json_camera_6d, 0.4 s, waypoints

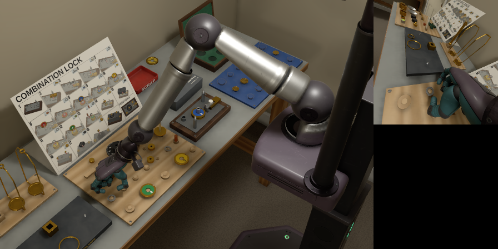R -237 212 1527, 3 79 61, -97 17 -17, 21, tips 16 22 106, 17 72 108, 7 44 74, -10 40 66, -21 39 59. Base. Camera 1272, 0 -70 -71
{"arm": {"position": [-0.237, 0.212, 1.527], "rotation": [0.235, 0.592, -0.771, -0.972, 0.166, -0.168], "gripper": 0.021, "thumb": [0.016, 0.022, 0.106], "index": [0.017, 0.072, 0.108], "middle": [0.007, 0.044, 0.074], "ring": [-0.010, 0.040, 0.066], "little": [-0.021, 0.039, 0.059]}, "base": [0.000, 0.000, 0.000]}

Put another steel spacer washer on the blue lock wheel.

{"arm": {"position": [-0.239, 0.235, 1.544], "rotation": [0.234, 0.593, -0.771, -0.972, 0.165, -0.169], "gripper": 0.021, "thumb": [0.017, 0.021, 0.106], "index": [0.017, 0.071, 0.107], "middle": [0.007, 0.044, 0.074], "ring": [-0.010, 0.040, 0.065], "little": [-0.021, 0.039, 0.060]}, "base": [0.000, 0.000, 0.000]}
